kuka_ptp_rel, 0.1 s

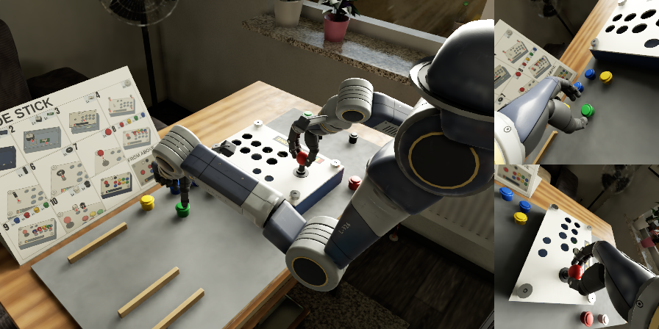R joints 0 13 -42 104 -22 -95 54, 403 -49 111, 0 0 -100, 96 -29 0, 26, tips 15 27 124, 24 67 125, 6 68 125, -10 41 57, -22 41 52. L joints 9 26 2 76 22 -74 -40, 544 215 76, 1 0 -100, -88 47 -1, 45, tips 15 -17 124, 24 -77 125, 7 -77 125, -10 -40 66, -22 -39 59. Torso joints 684. Base. Camera -35 630 715, 53 -58 -62, -73 -68 2

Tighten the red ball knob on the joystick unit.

R: PTP_REL {A1 -1.30, A2 2.57, A3 -0.96, A4 -2.61, A5 0.38, A6 -4.47, A7 7.82}
R: GRIP(10.8)
R: SET_thumb({thumb_x -0.7, thumb_y -6.9, thumb_z 2.9})
R: SET_index({index_x 0.0, index_y 3.2, index_z 0.9})
R: SET_middle({middle_x 0.4, middle_y 5.1, middle_z 1.9})
L: PTP_REL {A1 -0.02, A2 -0.08, A3 -0.01, A4 0.10, A5 -0.02, A6 0.01, A7 0.03}
L: GRIP(45.1)
